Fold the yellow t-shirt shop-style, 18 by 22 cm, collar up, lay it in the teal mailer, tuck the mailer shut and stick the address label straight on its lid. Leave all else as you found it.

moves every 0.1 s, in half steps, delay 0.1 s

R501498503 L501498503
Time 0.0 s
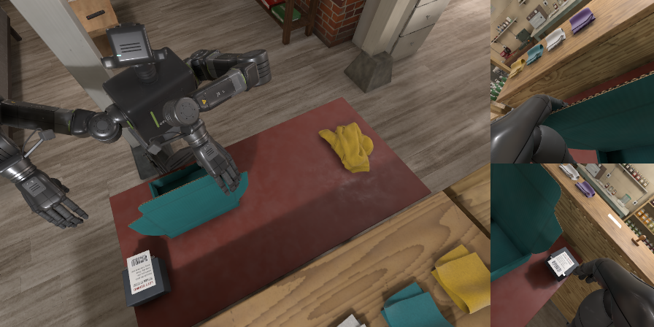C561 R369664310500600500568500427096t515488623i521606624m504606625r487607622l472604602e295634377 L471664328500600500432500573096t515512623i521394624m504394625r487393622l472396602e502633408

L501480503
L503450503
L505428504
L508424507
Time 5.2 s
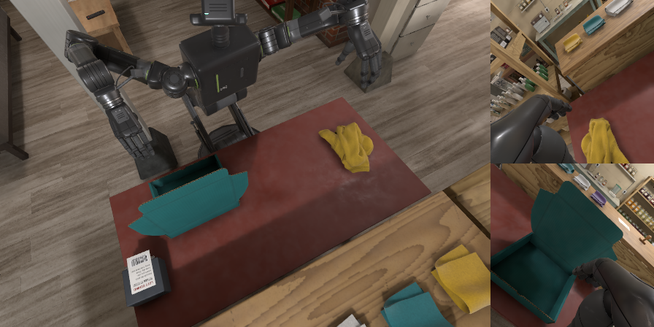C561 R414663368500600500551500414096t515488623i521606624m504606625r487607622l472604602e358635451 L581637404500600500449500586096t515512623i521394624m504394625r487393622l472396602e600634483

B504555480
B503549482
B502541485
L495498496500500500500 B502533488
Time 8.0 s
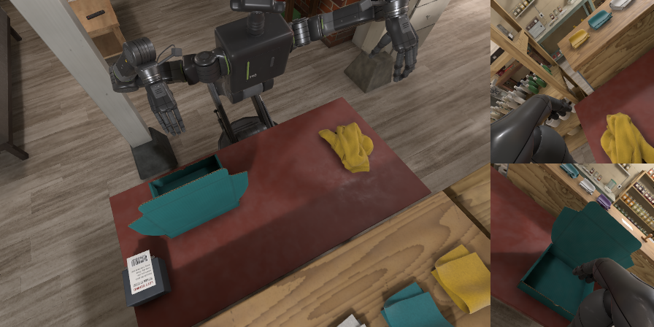C561 R433664386500600500544500410096t515488623i521606624m504606625r487607622l472604602e374669437 L603637409500600500456500590096t515512623i521394624m504394625r487393622l472396602e625634486

Re508518469
Re507516471
Re507516473
Re506512475
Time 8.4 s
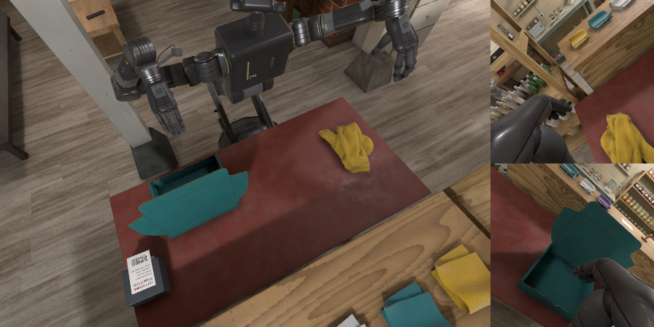C561 R433664386500600500544500410096t515488623i521606624m504606625r487607622l472604602e375673431 L603637409500600500456500590096t515512623i521394624m504394625r487393622l472396602e625634486

Re506512477
R506498502t500502501i500498501m500497500r500497500l500498501e507510477 Le501502498
R528498503t500508501i500492501m500492500r500492500l500494503e509498473
R555498505500498500500t500511501i500489501m500488500r500488500l500492504
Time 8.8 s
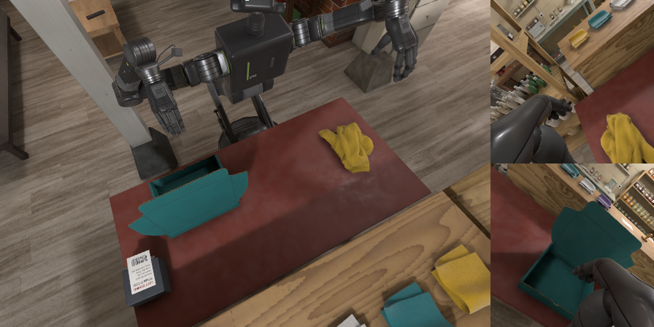C561 R434664386500600500544500410096t515489623i521605625m504605625r488605622l472603603e377674427 L603637409500600500456500590096t515512623i521394624m504394625r487393622l472396602e625634485

R571502508t500512500i500487500m500488500r500488500
R577500508500496500500t500512500i500489500m500488500r500488500l501496502
R577500508t500513500i500488500m500488500r500488500l501493503
R578502507t500514500i500488500m500488500r500488500l501488503
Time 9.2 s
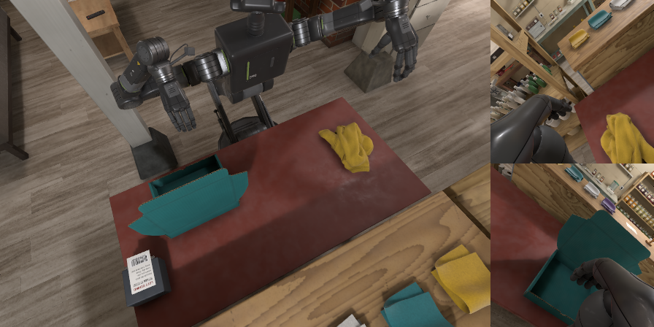C561 R447664387500600500546500411070t515504624i521589625m504590625r488590622l472596607e380668419 L603637409500600500456500590096t515512623i521394624m504394625r487393622l472396602e625635485

R580504507500498500500t500502500i500498500m500496500r500495500l500491502
R580504507t500510500i500496500m500498500r500495500l500490500
R582506508500496500500t500501500m500498500r500498500l499500500
R584506508t500503500i500495500m500495500r500496500l500495500e545456447
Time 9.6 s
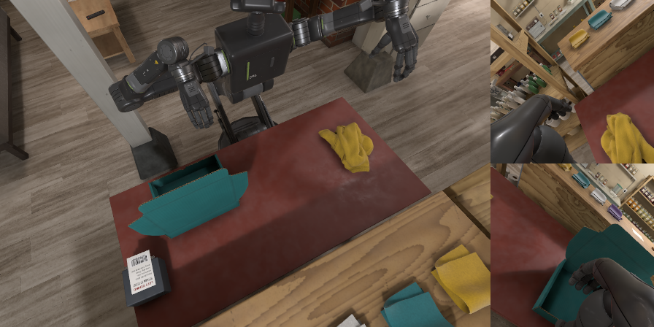C561 R461665388500600500547500412053t515514624i521581626m504582625r488581622l473583609e387661409 L603637409500600500456500590096t515512623i521394624m504394625r487393622l472396602e625634485

R585508509t500501500i500496500m500495500e550450449
R589508510498498499500t501513498i500494499m500497499
R589510510t500501500i500499500m500498500l500499500
R592510509501496498500t500499500
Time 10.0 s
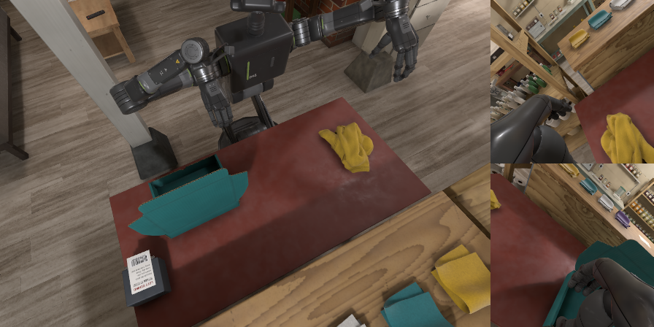C561 R478667389499600500548500412040t516521624i521575625m504577625r488578622l473579609e398651399 L603637409500600500456500590096t515512623i521394624m504394625r487393622l472396602e625634486

R592510507501496498500
R594512508
R594514510500498500500e590462456
R596514510500498500500e589456466
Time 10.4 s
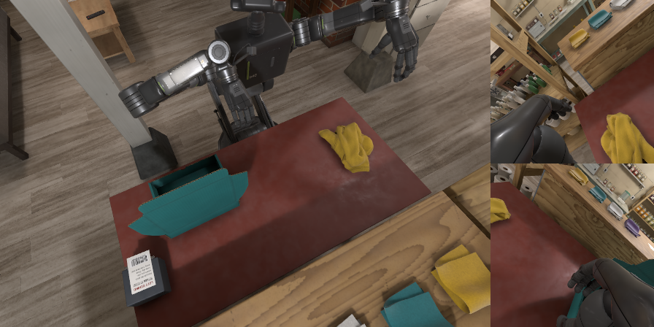C561 R496669391500600500550500413044t515517624i521577626m504576625r488578622l473579609e414644389 L603637408500600500456500590096t515512623i521394624m504394625r487393622l472396602e625634486

R596514510e589458472
R598512509498498499500e595464474
R601516508
R603520508499502497500
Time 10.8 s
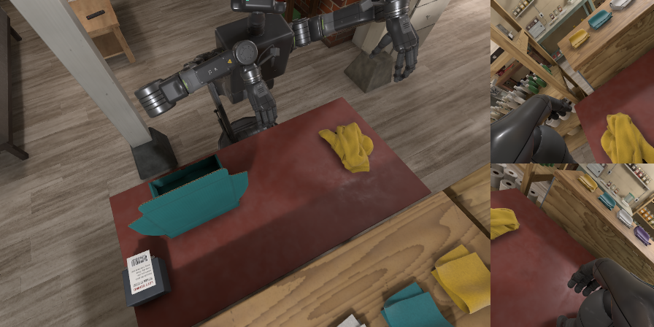C561 R515672392499600500551501414044t515517624i521577626m504576625r488578622l473579609e432637384 L603637409500600500456500590096t515512623i521394624m504394625r487393622l472396602e625634486

R603522506
R603524506501504498500
R604526504500504500500
R601528506e604496503
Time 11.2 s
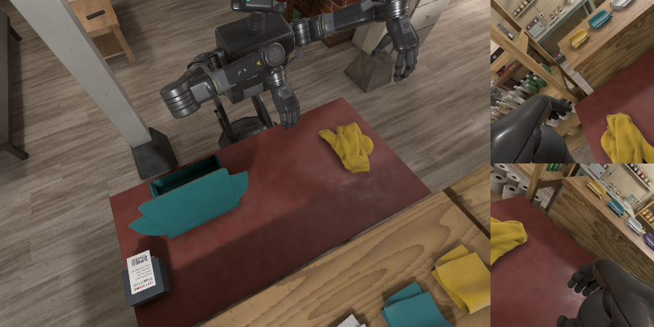C561 R532676393500600500550501413044t515517624i521577626m504576625r488578622l473579609e448635381 L603637409500600500456500590096t515512623i521394624m504394625r487393622l472396602e625634486

R597530505498504499500
R593530505
R587534505499504497500
R583534504
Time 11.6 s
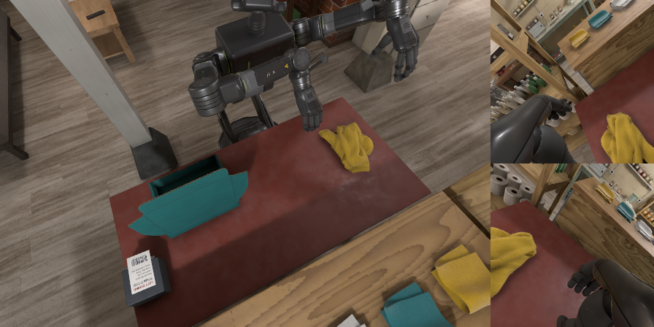C561 R554683394499600500547501412044t515517624i521577626m504576625r488578622l473579609e472636383 L603637409500600500456500590096t515512623i521394624m504394625r487393622l472396602e625634486

R576536506499504497500
R569536508
R560538509
R554538507501502498500
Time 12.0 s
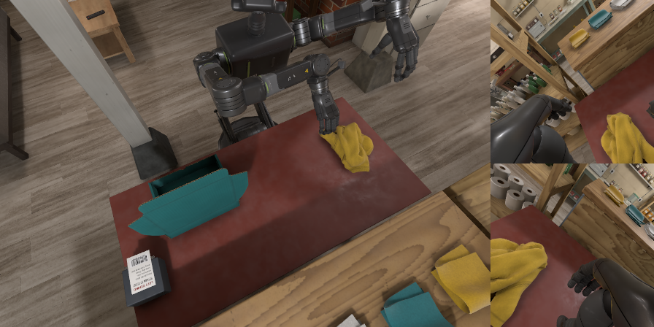C561 R569691395499600500545500411044t515517624i521577626m504576625r488578622l473579609e486641386 L603637409500600500456500590096t515512623i521394624m504394625r487393622l472396602e625634486

R546540509
R541542509500502500500
R534550511498502499500e539540509
R530556510e539560504
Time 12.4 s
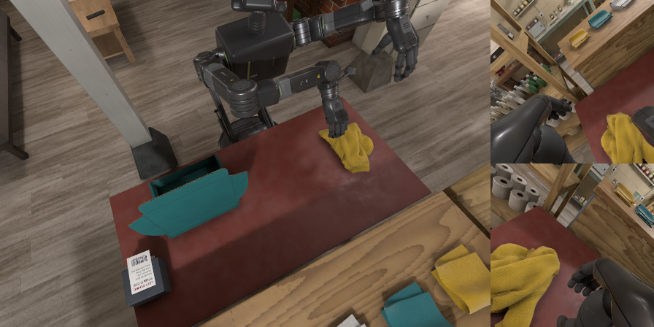C561 R578699396499600501544501410044t515517624i521577626m504576625r488578622l473579609e495646388 L603637409500600500456500590096t515512623i521394624m504394625r487393622l472396602e625634486

R527566509e534572500
R523564507e529576501
R513544506e518552502
Re506526500
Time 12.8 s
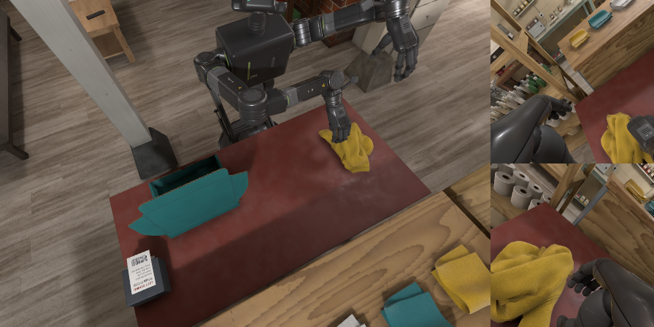C561 R584711398499600500544500410044t515517624i521577626m504576625r488578622l473579609e500660388 L603637409500600500456500590096t515512623i521394624m504394625r487393622l472396602e625634485

hold
hold
hold
hold
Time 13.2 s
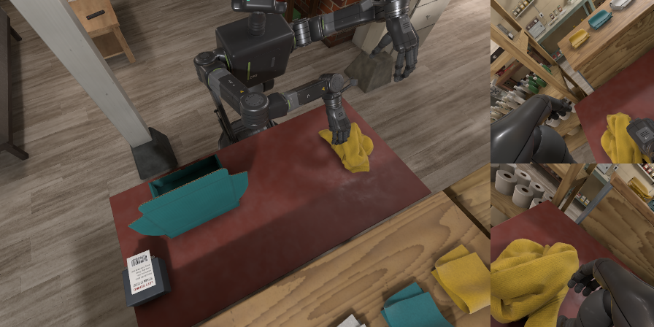C561 R584712398500600500544500410044t515517624i521577626m504576625r488578622l473579609e500660388 L603637409500600500456500590096t515512623i521394624m504394625r487393622l472396602e625634485

hold
R496496501
R496494501
hold
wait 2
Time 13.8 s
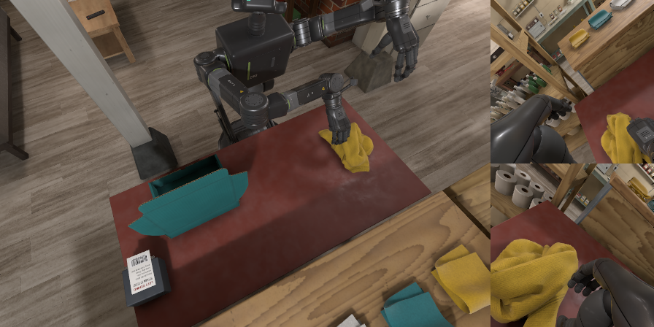C561 R584712398500600500544500410044t515517624i521577626m504576625r488578622l473579609e500660388 L603637409500600500456500590096t515512623i521394624m504394625r487393622l472396602e625634485

R494506506
R492516512
R491524516
R492526516
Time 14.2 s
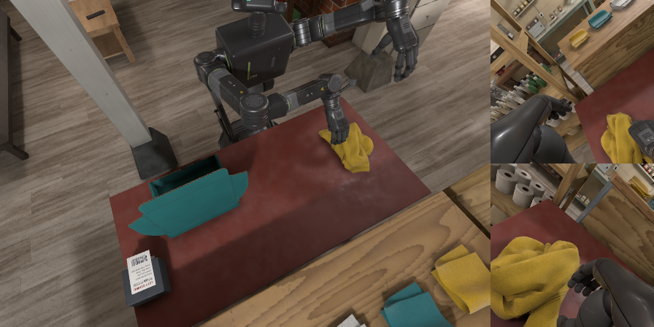C561 R583714399500600500544500410044t515517624i521577626m504576625r488578622l473579609e500661388 L603637409500600500456500590096t515512623i521394624m504394625r487393622l472396602e625634485

R493528515e504530499
R492530512e503542499
R494530506e501542498
R494530504
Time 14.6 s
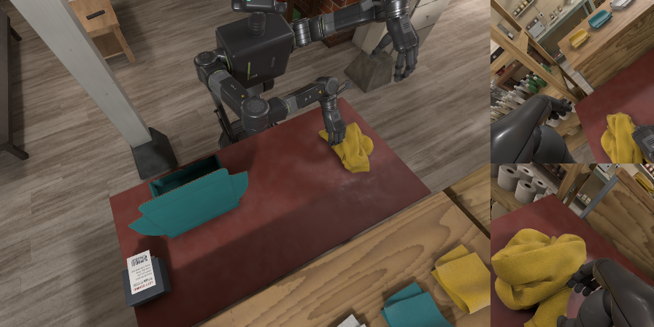C561 R582720402500600500544500410044t515517624i521577626m504576625r488578622l473579609e500668388 L603637409500600500456500590096t515512623i521394624m504394625r487393622l472396602e625634486

R497532503
R497530503e502532501
R497528501e499538502
R497526501e499538502
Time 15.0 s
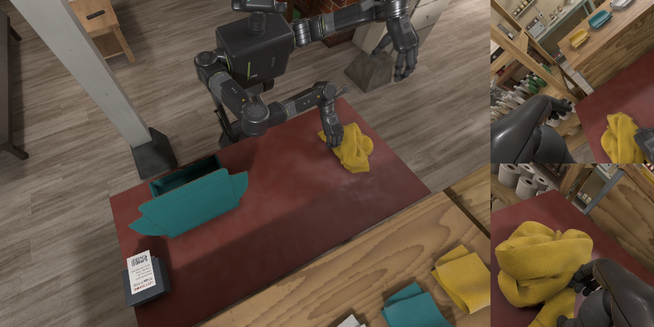C561 R582727402500600500544500410044t515517624i521577626m504576625r488578622l473579609e500674388 L603637409500600500456500590096t515512623i521394624m504394625r487393622l472396602e625634485

Re499522502
R497512501
hold
Rm500501500
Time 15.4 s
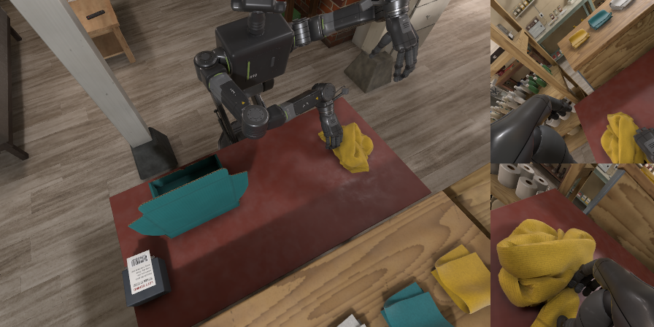C561 R582727402501600499544498410044t515517624i521576625m504576625r488578622l473579609e500676388 L603637409500600500456500590096t515512623i521394624m504394625r487393622l472396602e625634485

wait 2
Rt500505500i500496500m500495500r500495500l500496500
hold
Rr500495500l500496500
Rt500504500i500496500m500495500r500495500l500496500
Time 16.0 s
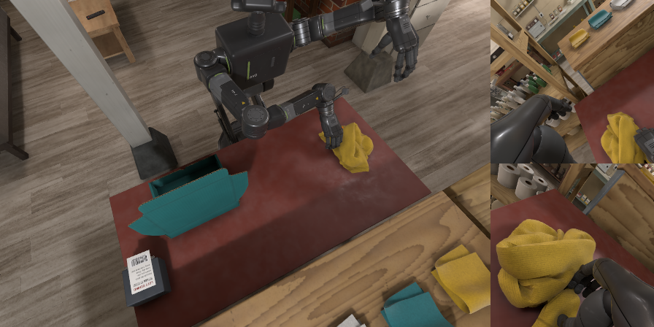C561 R582727402501600498544498410038t515521624i521574625m504573625r488573622l472576609e500676388 L603637409500600500456500590096t515512623i521394624m504394625r487393622l472396602e625634485

Rm500495500r500495500l500495500
Rt500504500m500495500r500495500
R494510504t500504500i500501500m500495500r500495500l500495500
Rt500504500m500495500r500495500l500495500
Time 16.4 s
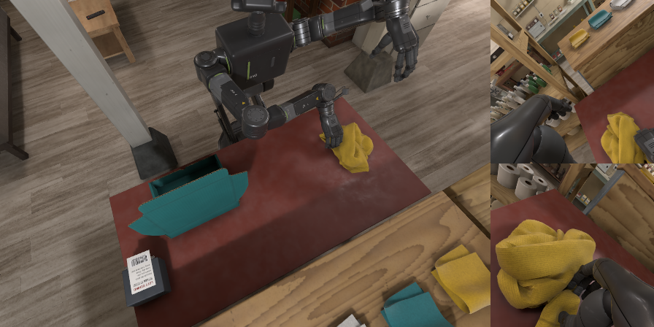C561 R582727402501600498544498410032t515524624i521573625m504568625r488568622l472571609e500676388 L603637409500600500456500590096t515512623i521394624m504394625r487393622l472396602e625634485

Rt500504500m500495500r500495500l500495500
Rt500504500i500501501m500494500r500495500l500495500
Rt500504500m500494500r500495500l500494500
Rt500504500m500494500r500495500l500494500
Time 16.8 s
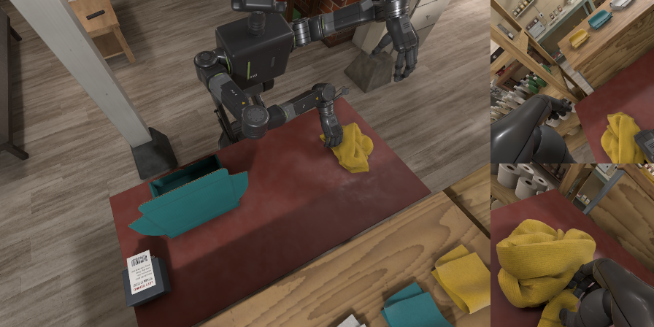C561 R582727402501600498544498410027t515528624i521575625m504564626r488562622l472566609e500676388 L603637409500600500456500590096t515512623i521394624m504394625r487393622l472396602e625634485

Rt500504500m500494499r500495500l500494500
Rt500504500m500494499r500494500l500494500
Rt500505500m500494499r500494500l500494500
Rt500505500m500494500r500494500l501494500
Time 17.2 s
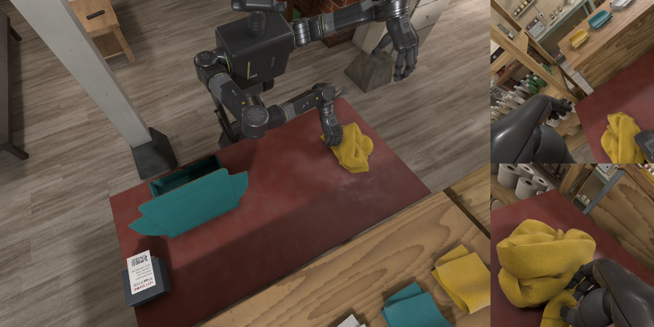C561 R582727402501600498544498410018t515532625i520575625m504557626r488555622l472557609e500676388 L603637409500600500456500590096t515512623i521394624m504394625r487393622l472396602e625634485

Rt500505500m500495500r500494500l501494500
Rt500505499m500494499r500495500l501494500
Rt499506499m500493499
hold
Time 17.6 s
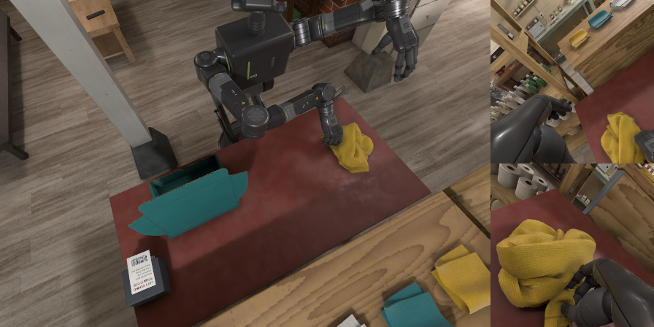C561 R582727402501600498544498410013t516536625i520575625m504553626r487549622l472551610e500676388 L603637409500600500456500590096t515512623i521394624m504394625r487393622l472396602e625634485

Rt499505500
Rt500506500
Rt500507499
Rt500508499
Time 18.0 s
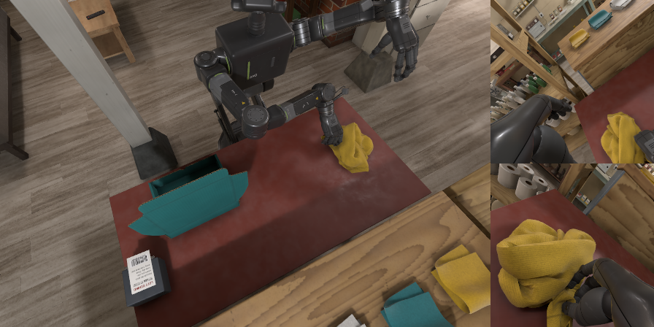C561 R582727402501600498544498410009t515539626i520575625m503551627r488547622l473549610e500676388 L603637409500600500456500590096t515512623i521394624m504394625r487393622l472396602e625634485

Rt500508498i500498500m501495498r500508500l499505500
Rt501520492i500491499m501491496l500509500
Rt503532484i500484497m502487494
Rt504535480i500481496m502486492
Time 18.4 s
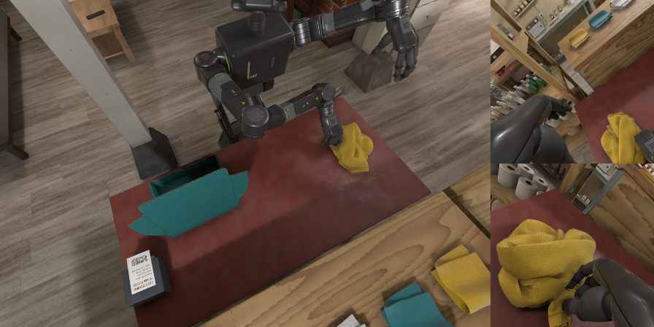C561 R582727402501600498544498410001t517545624i520574625m503550627r488554622l473554609e500676388 L603637409500600500456500590096t515512623i521394624m504394625r487393622l472396602e625634485

Rt502526484
Rt500521487
hold
Rm500495497
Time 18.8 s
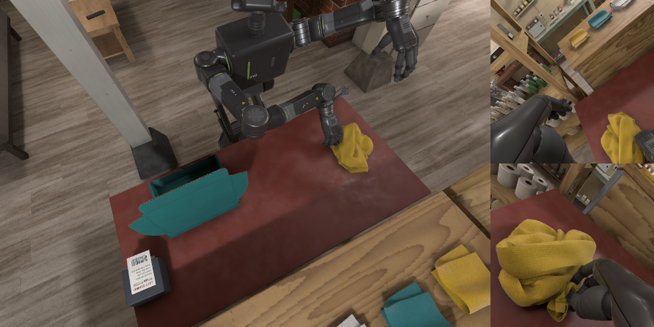C561 R582727402501600498544498410000t520556620i521572625m505542623r488555622l473557610e500676388 L603637409500600500456500590096t515512623i521394624m504394625r487393622l472396602e625634485

hold
hold
hold
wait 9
R495490503
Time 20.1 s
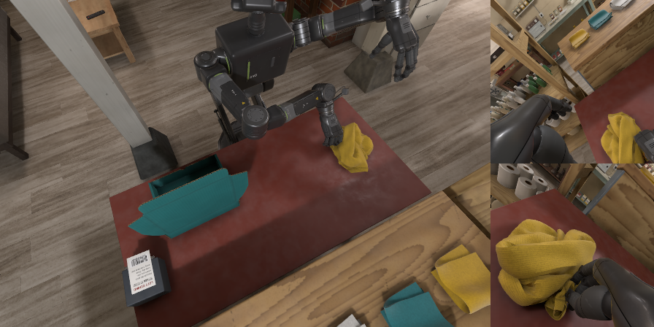C561 R582727402501600498544498410000t523556620i521572625m506544623r488555622l473557610e500676388 L603637409500600500456500590096t515512623i521394624m504394625r487393622l472396602e625634485

R494470500
R491452495
R490442492
R490438492
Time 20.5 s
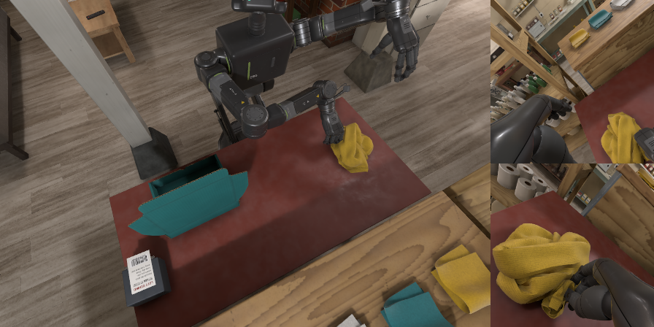C561 R581722401500600499544500410000t523556620i521572625m506544623r488555622l473557610e500674387 L603637409500600500456500590096t515512623i521394624m504394625r487393622l472396602e625634486

R490436491e491460495
R490434486498498499500e485438493
R487432483495496496500e481432494
R485432482493494496500e477444493
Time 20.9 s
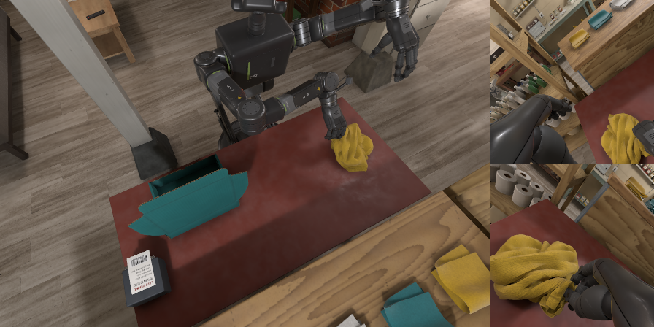C561 R580708398501600498545498411000t523556620i521572625m506544623r488555622l473557610e497662386 L603637409500600500456500590096t515512623i521394624m504394625r487393622l472396602e625634486

R483430482493494496500
R482432477495496496500
R481434475495496496500
R480436472494496498500
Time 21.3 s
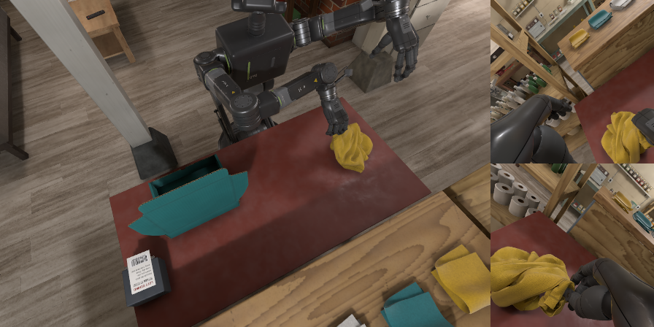C561 R577696394504600494548493412000t523556620i521572625m506544623r488555622l473557610e491655384 L603637409500600500456500590096t515512623i521394624m504394625r487393622l472396602e625634486

R479440474492496498500
R480444472492496498500
R480448472495496496500e472472495
R480450472495496496500
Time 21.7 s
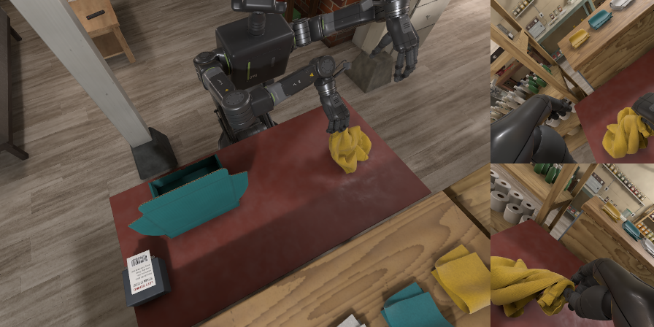C561 R573685388505599490550489414000t523556620i521572625m506544623r488555622l473557610e486650382 L603637409500600500456500590096t515512623i521394624m504394625r487393622l472396602e625634486

R481454475
R486472485496498499500
hold
hold
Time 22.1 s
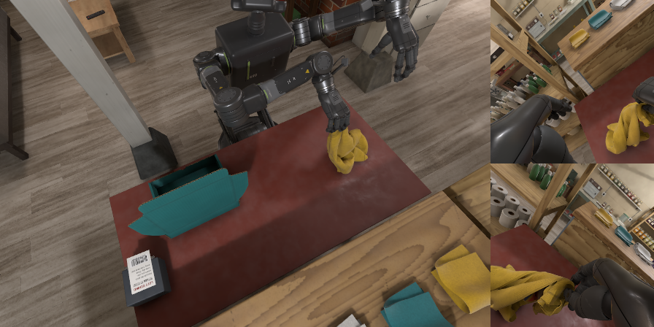C561 R571679385507599488551486415000t523556620i521572625m506544623r488555622l473557610e482647382 L603637409500600500456500590096t515512623i521394624m504394625r487393622l472396602e625634486

hold
hold
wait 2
R490476486497496497500
R484456472496494494500
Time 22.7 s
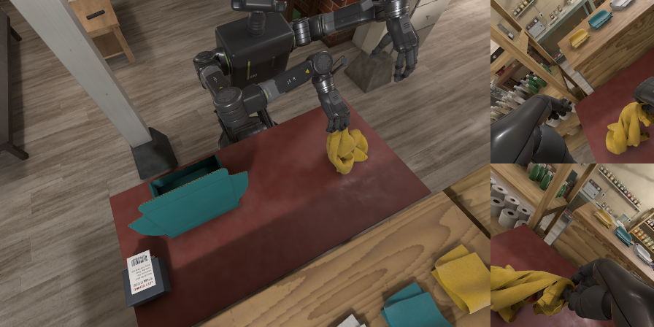C561 R571679384507599487552486416000t523556620i521572625m506544623r488555622l473557610e482647382 L603637409500600500456500590096t515512623i521394624m504394625r487393622l472396602e625634486

R480438460492492493500
R480438460492492493500
R480434460490490492500
R480430460490490492500
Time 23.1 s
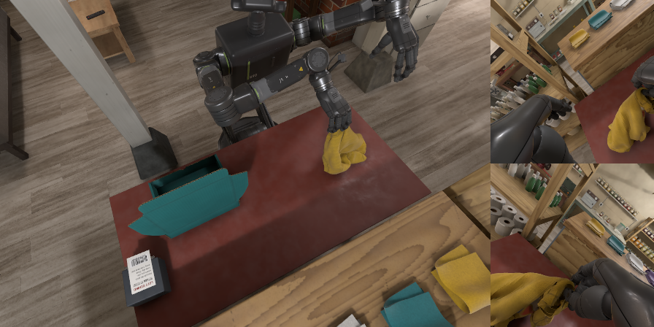C561 R568668377511598483555480419000t523556620i521572625m506544623r488555622l473557610e476645380 L603637409500600500456500590096t515512623i521394624m504394625r487393622l472396602e625634486

R481428460490490492500e467480498
R483424463490490492500e468476502
R483418463490490491500
R486416466489488490500
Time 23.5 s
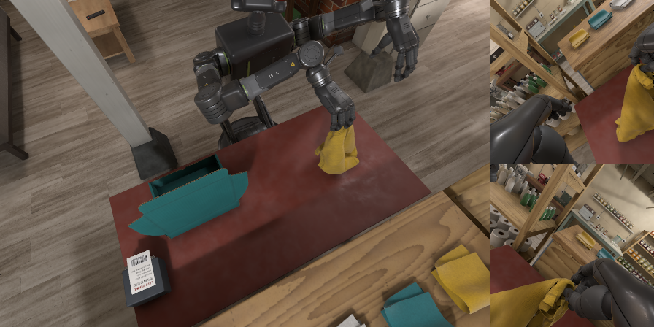C561 R565653369518596477560471425000t523556619i521572625m506544623r488555622l473557610e468640380 L603637409500600500456500590096t515512623i521394624m504394625r487393622l472396602e625634486

R488412467489488490500
R491410470489488490500
R492408472489490488500
R492410474489490488500t496519488e491476510
